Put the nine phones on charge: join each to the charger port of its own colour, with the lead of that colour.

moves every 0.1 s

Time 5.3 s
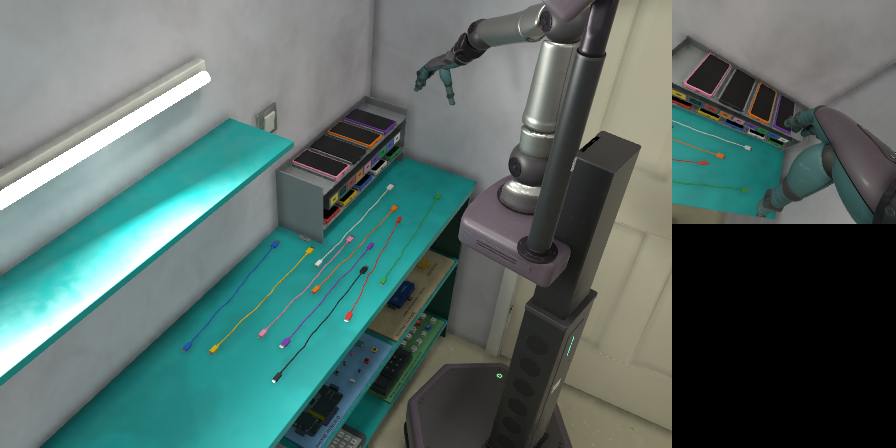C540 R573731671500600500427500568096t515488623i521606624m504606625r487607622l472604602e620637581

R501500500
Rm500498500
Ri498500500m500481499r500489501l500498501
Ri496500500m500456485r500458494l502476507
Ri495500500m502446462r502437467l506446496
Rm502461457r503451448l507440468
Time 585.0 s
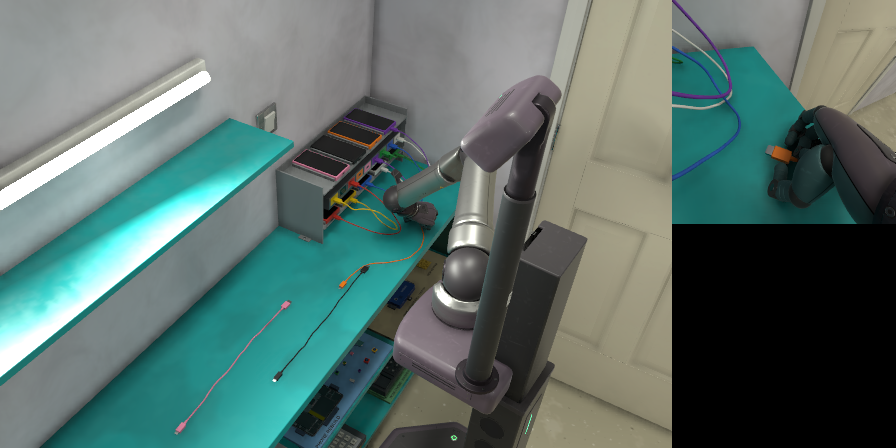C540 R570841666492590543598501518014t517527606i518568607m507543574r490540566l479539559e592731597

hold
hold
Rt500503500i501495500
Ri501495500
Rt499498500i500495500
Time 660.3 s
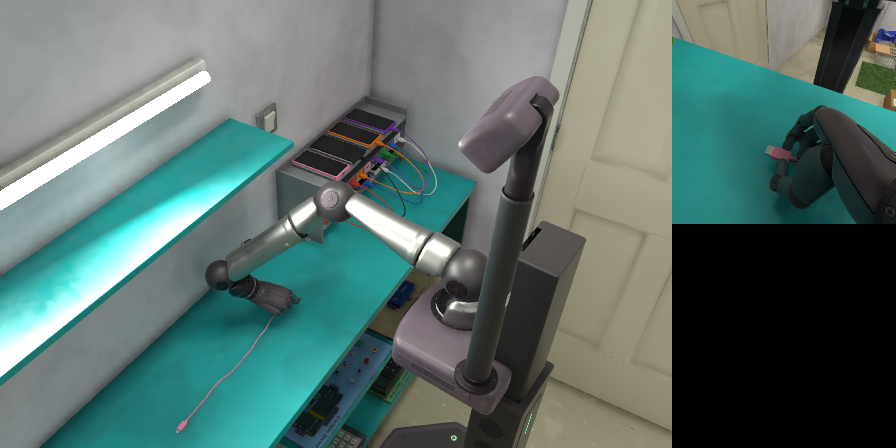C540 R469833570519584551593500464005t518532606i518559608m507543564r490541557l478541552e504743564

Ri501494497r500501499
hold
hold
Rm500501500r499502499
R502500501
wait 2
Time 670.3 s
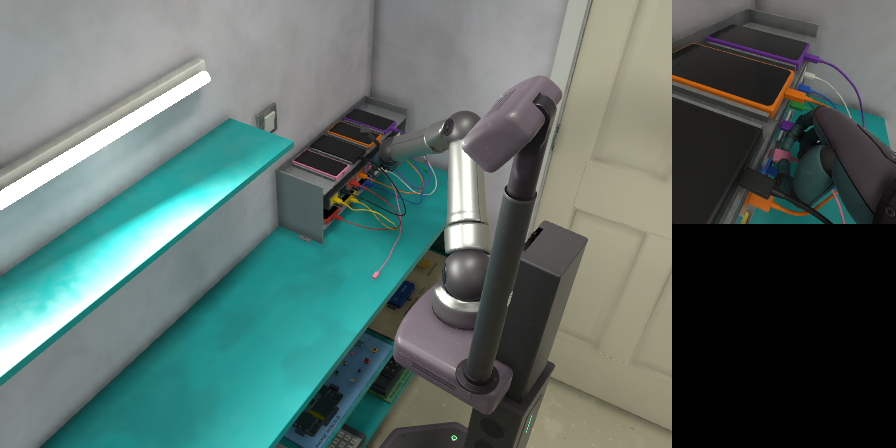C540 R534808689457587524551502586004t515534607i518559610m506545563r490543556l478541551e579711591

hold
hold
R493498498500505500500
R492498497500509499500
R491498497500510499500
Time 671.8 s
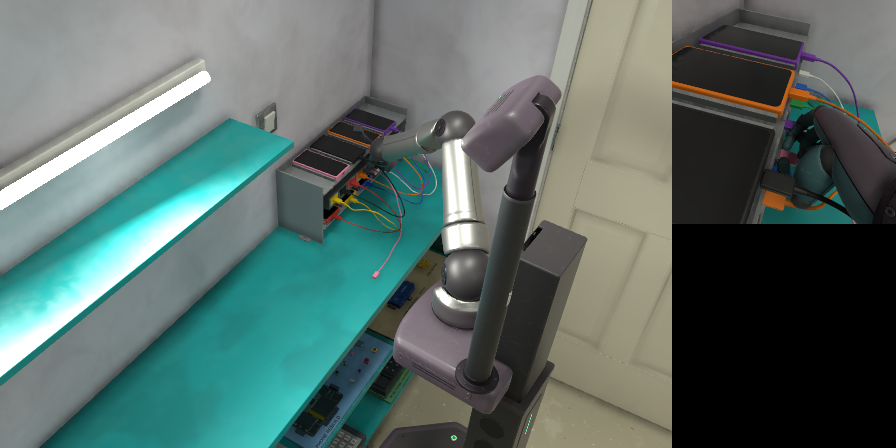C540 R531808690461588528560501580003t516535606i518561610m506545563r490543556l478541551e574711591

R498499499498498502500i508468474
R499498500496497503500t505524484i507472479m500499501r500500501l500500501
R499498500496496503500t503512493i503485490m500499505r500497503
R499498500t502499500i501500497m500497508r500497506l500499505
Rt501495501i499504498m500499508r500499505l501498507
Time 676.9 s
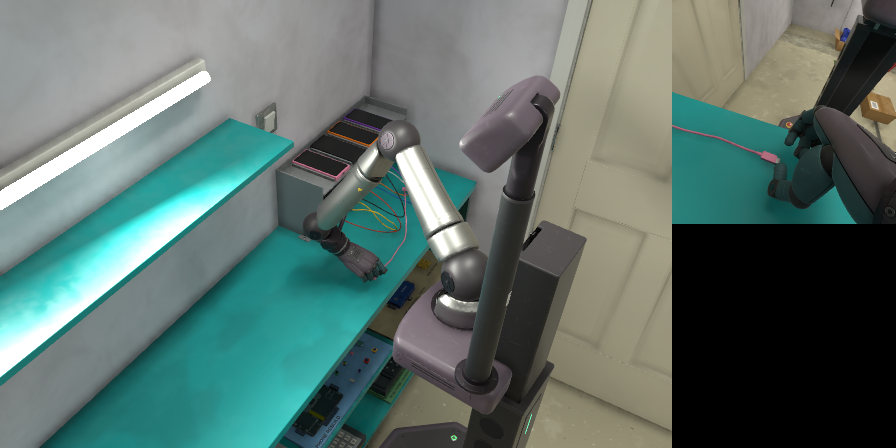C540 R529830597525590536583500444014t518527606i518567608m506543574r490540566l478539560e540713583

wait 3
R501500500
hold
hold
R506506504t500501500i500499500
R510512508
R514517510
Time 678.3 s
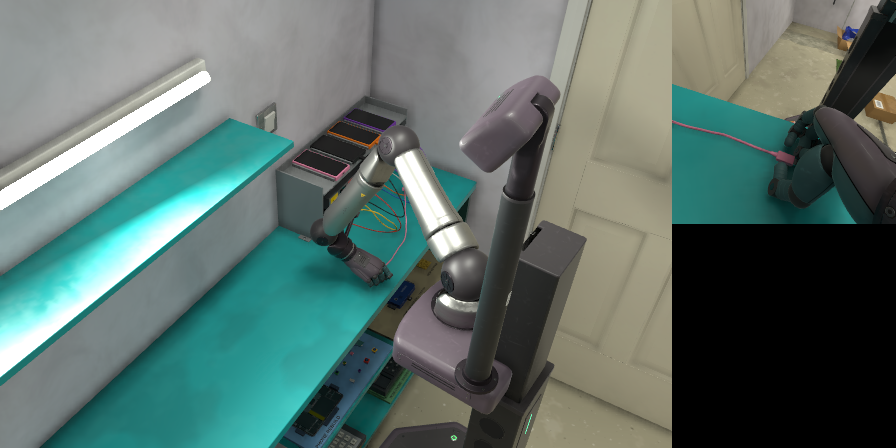C540 R534840601524590536583500444013t518527606i518567608m506543574r490540566l478539560e541720587

R501508500500501500500
hold
hold
R501502500500500500500
Rt500504501i500496501
hold
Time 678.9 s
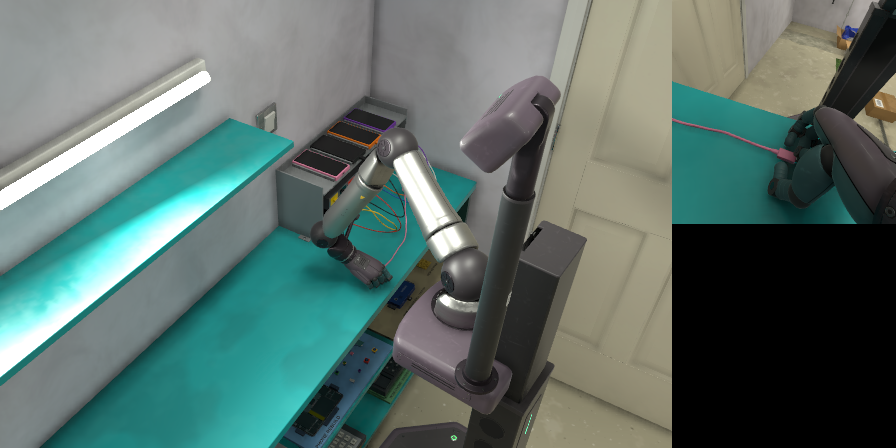C540 R534841601525590536582500443012t518528606i518566607m506543574r490540566l478539560e540721587

Ri500495500
Rt499503500i500495500
Ri500495500
R501502499t499502500i500496500
Rt499503500i500496500
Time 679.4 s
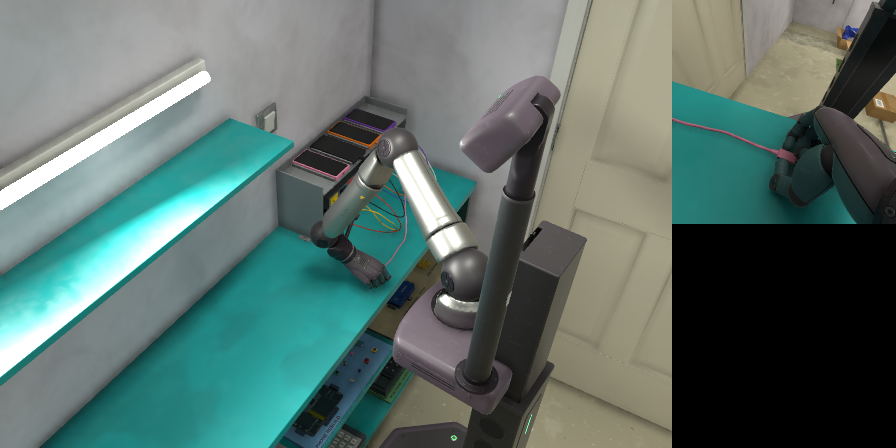C540 R534841601525590536582500443004t518532606i518559607m507543574r490540566l478539560e540721587

Rt499503500i500496500
Rt499501499i500498499
Rt500506497i501494497m500500498r500500497l501500498
Rt501511494i502490494m500500497
Rt501512494i502489494m500500497r500500497l501500497
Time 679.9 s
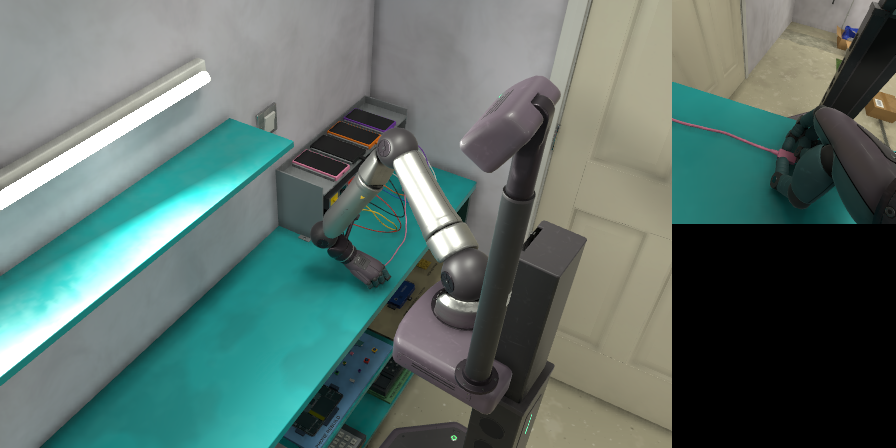C540 R534841601525590536582500443002t518534606i519558607m507543571r490540564l479539558e540721587

Rt501513493i503487493m500500497r500500497
R500497499m500500497r500500497l501500498
R500493498m500500497r500500497l500500498
R497489489t501513493m500500497r500500497l500500498
R493486479t500509496i502491495m500500497l500500498
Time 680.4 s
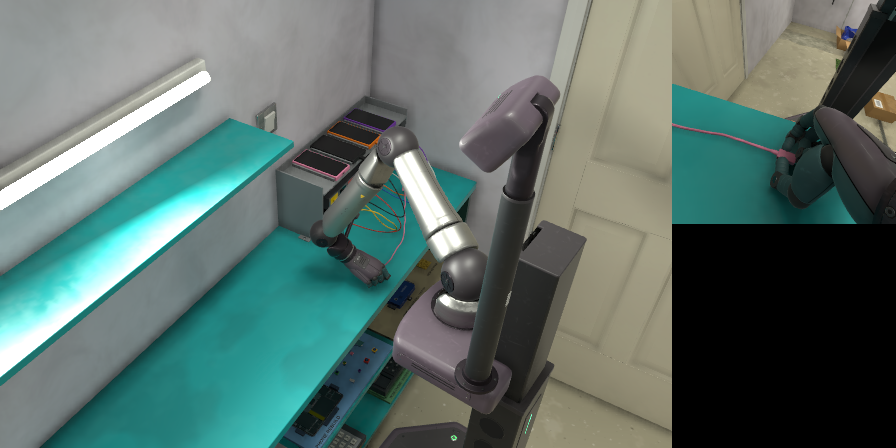C540 R533839600525590536582500443002t518534606i518557608m507544567r490540559l479539554e540720587

R488488469t500505498i501494497m500500497r500501497l500501498
R485492463m500500497l500501498
R483495459m500501498
R482497458r500501499l500501499
R481498457
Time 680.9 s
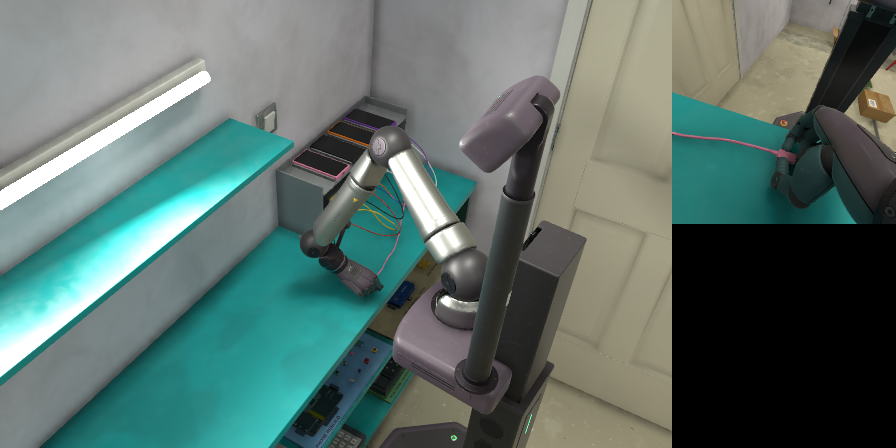C540 R527837585525590536582500443002t518534606i518557608m507544563r490541557l478541552e535717583

R480499457
R481499457m500501499r499501499l500501499
R481499457
R481499457
R482499459
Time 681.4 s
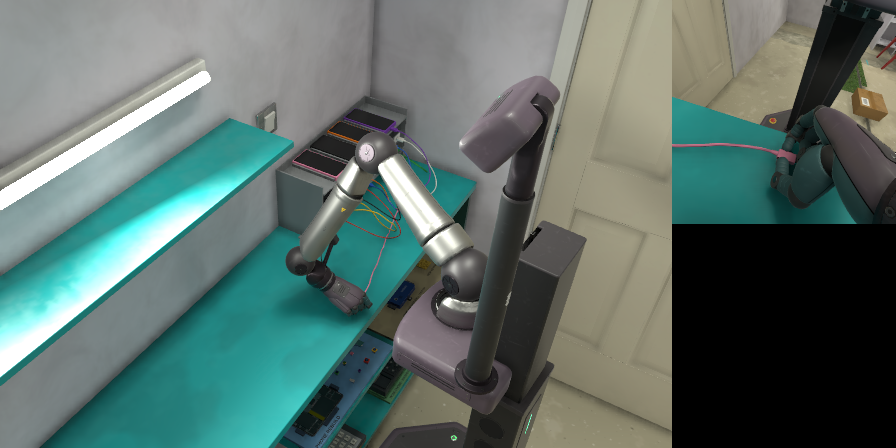C540 R518836568525590536582500443003t518534606i518557608m507545562r490542556l478542551e527718578

R487500470
hold
R498500494
hold
hold
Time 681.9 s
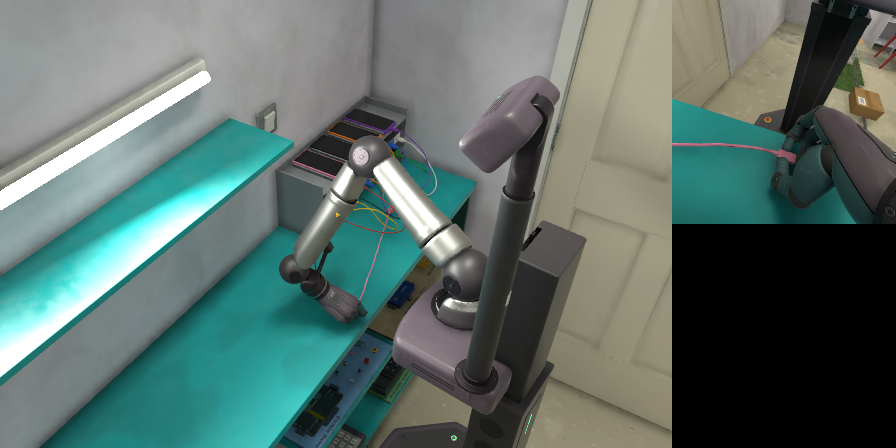C540 R516836562525590536582500443003t518534606i518557608m507545562r490542556l478542551e523719575

hold
hold
R511498511
R521497523
R530496533
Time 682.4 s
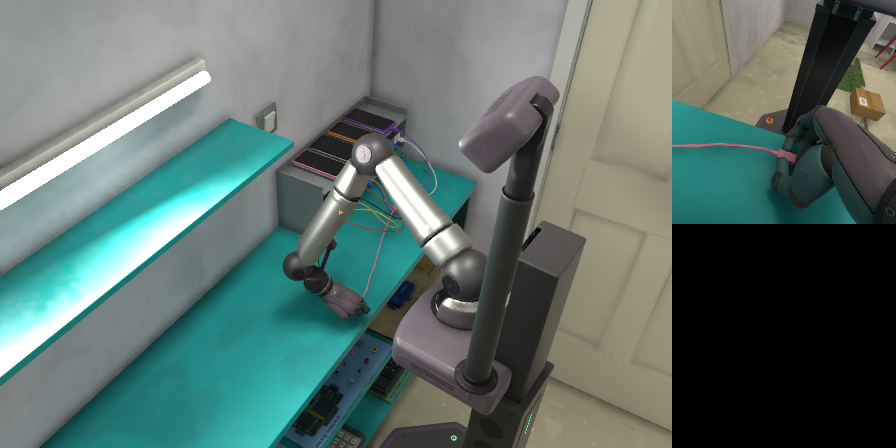C540 R519836566525590536582500443003t518534606i518557608m507545562r490542556l478542551e525718576

R534496536
R535496535
R536495532e529490513
R540493530500499500500
R544491526500498500500
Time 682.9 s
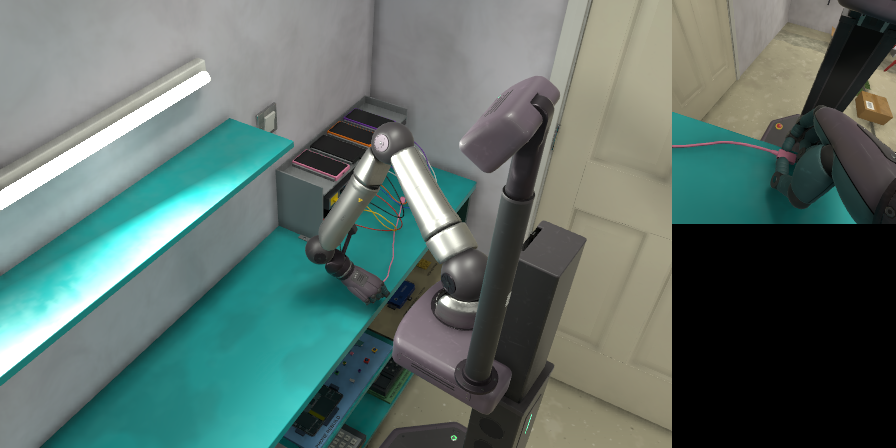C540 R533834579525590536583500444003t518534606i518557608m507545562r490542556l478542551e536713581

R548490522501496500500
R550489518501495500500
R551487515500495500500
R550484514500495500500
R548478514500495500500
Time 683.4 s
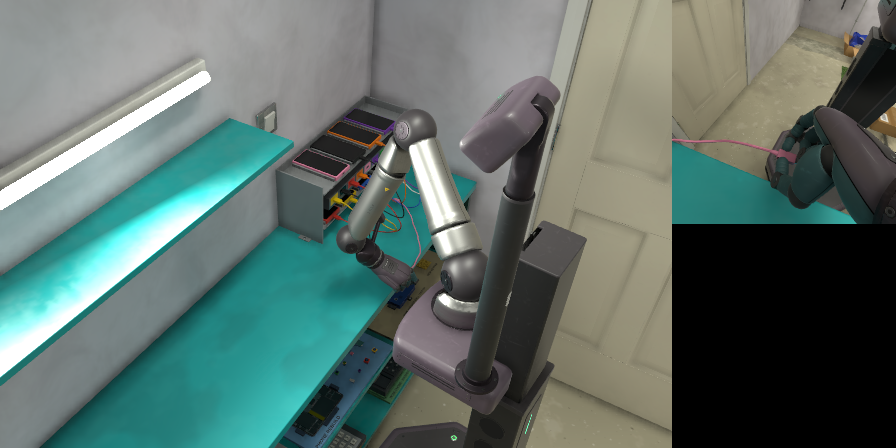C540 R553829586522590538586501449003t518534606i518557608m507545562r490542556l478542551e549705581

R544471513500494500500
R539464512500493499500
R534459511500492499500
R530456510501492499500
R527457509501492500500
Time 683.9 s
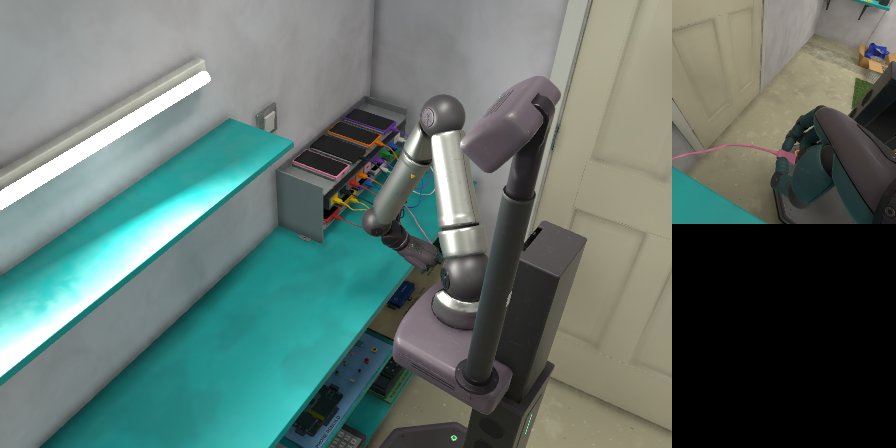C540 R567815591518590540591500458003t518534606i518557608m507545562r490542556l478542551e562690572

R520468506
R511482503500497500500
hold
R501498500
hold
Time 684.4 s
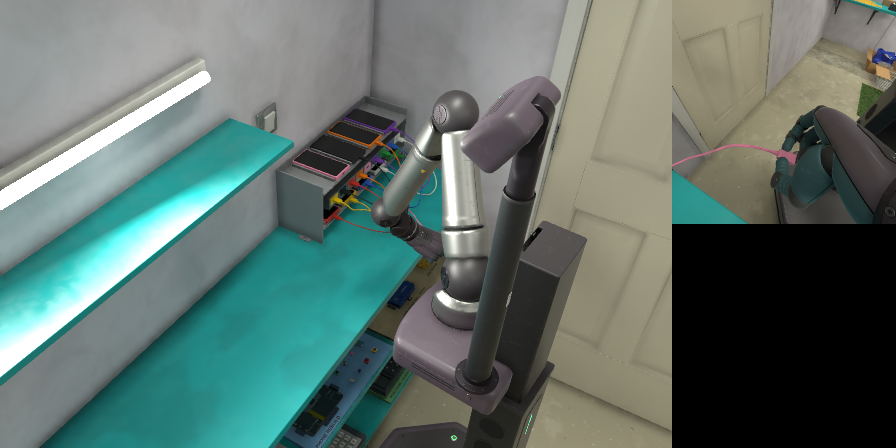C540 R571808592517590541592500462003t518534606i518557608m507545562r490542556l478542551e567683564

hold
R503481509500496500500
R505462518500492500500
R507446525500489500500
R508441527500488500500
R507440529500487500500
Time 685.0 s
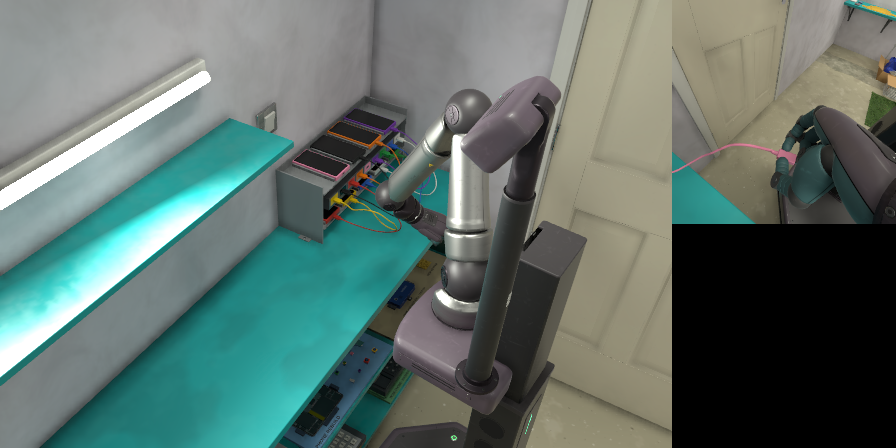C540 R572795599512590542596500471003t518534606i518557608m507545562r490542556l478542551e572676551

R506441532501487500500
R506443536501487500500
R504446539501488499500
R503448543501488499500
R501451546501489499500
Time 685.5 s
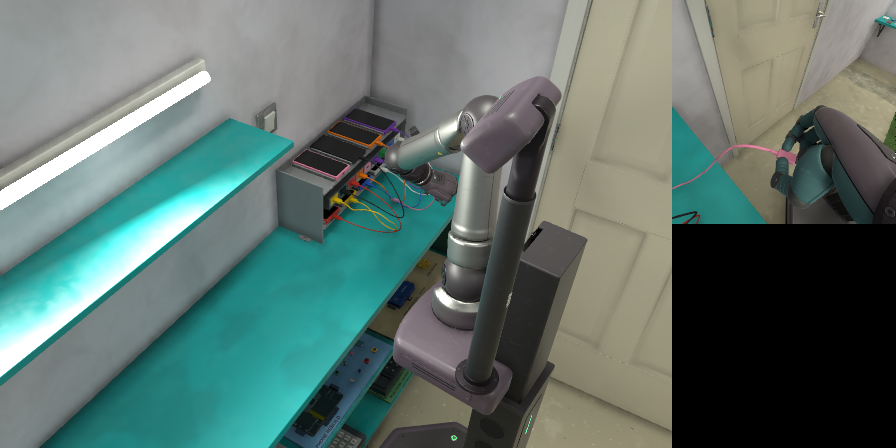C540 R574772613505590544599500488003t518534606i518557608m507545562r490542556l478542551e576670534

R500453548501489500500
R500455550501489500500t500506498i501493496r500501500
R498457551501489500500t500505498i501494496
R497459552502489500500t500506497i501493496
R494462552502489500500t501507496i502492495
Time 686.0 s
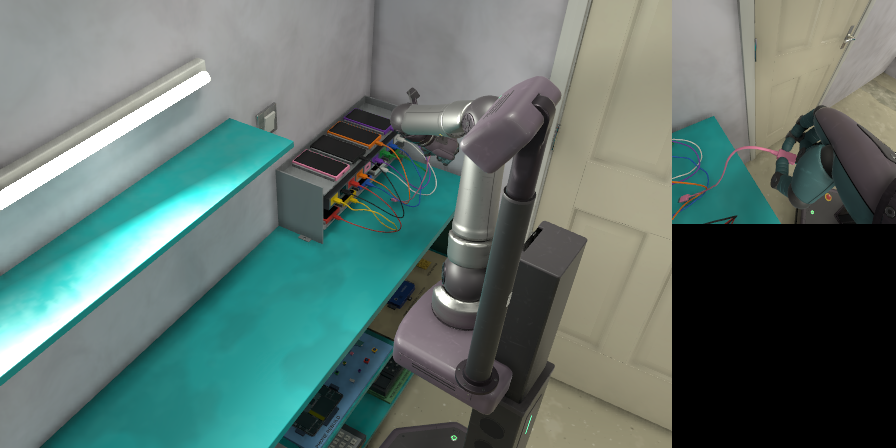C540 R573755634499590544600500503003t518534606i518557608m507545562r490543556l478542551e577670535

R492465552502489500500t501509496i502490494e506506524
R489469550501490500500t501510495i502489493
R487473549501492500500t501512494i502488492
R484476548501493500500t501513494i503487492
R482479547502493500500
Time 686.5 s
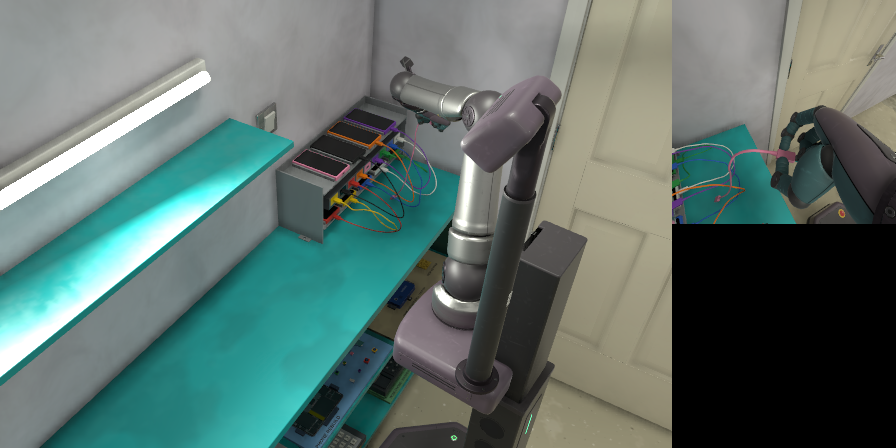C540 R569742654493589545599500516002t518534606i522557608m507545562r490543556l478542551e579673546

R481480547502493501500t502514493i499486491
R481481546502493501500
R481481546501493501500
R481483544501493500500
R487488531
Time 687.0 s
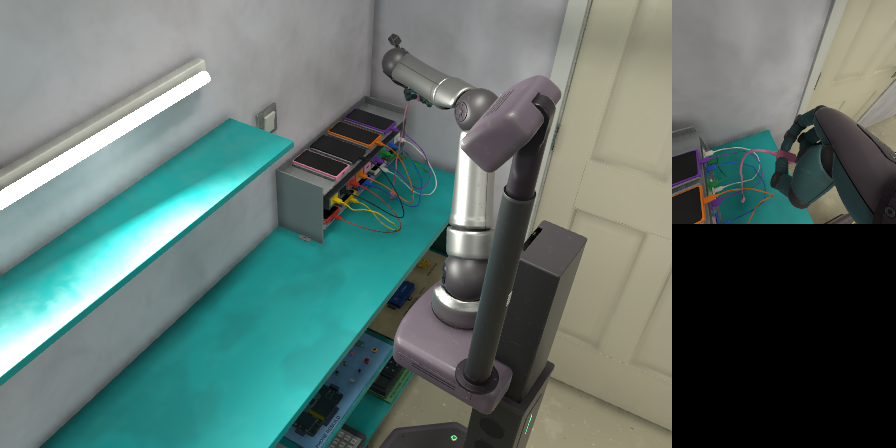C540 R561735673488589545597500525002t518534607i520557608m507545562r490543556l478542551e577680561

R493493517
hold
hold
hold
hold
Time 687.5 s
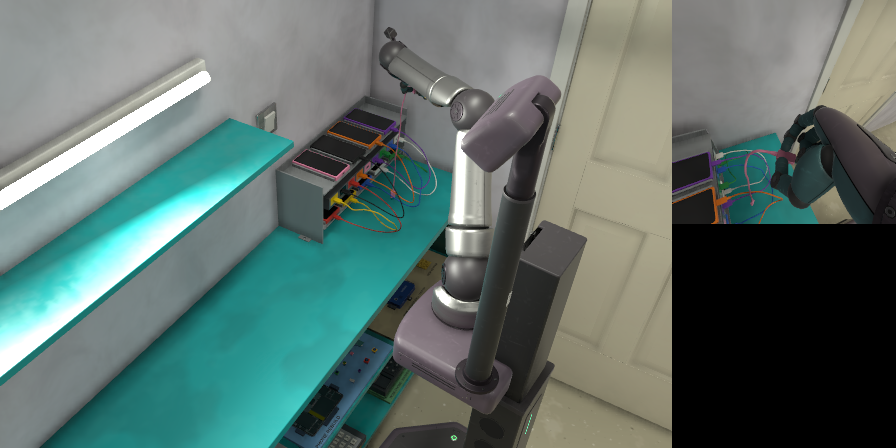C540 R559733678487588545596500527002t518534607i520557608m507545562r490543556l478542551e576683564

hold
hold
R500498498
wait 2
R498487494
R496476491
R494465487
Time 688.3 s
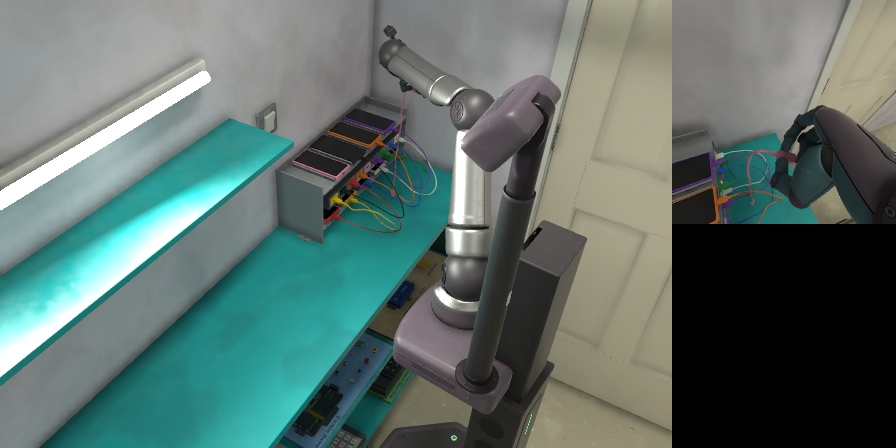C540 R559730677487588545596500527002t518534607i520557608m507545562r490543556l478542551e576682563

R494463486
R495462486501500500500
R496462486
R497462485502500501500
R498462484502500501500
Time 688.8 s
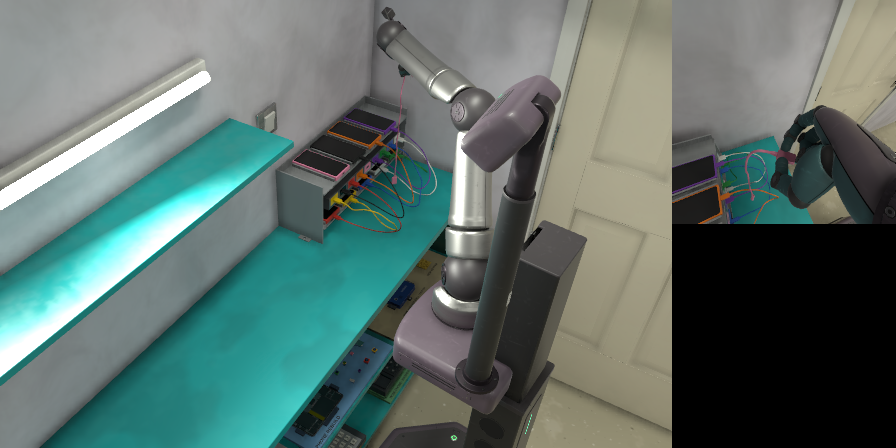C540 R556716672487588546596500527002t518534607i520557608m507545562r490543556l478542551e575679559

R498461484
R499464485502500501500
R499473489
hold
hold
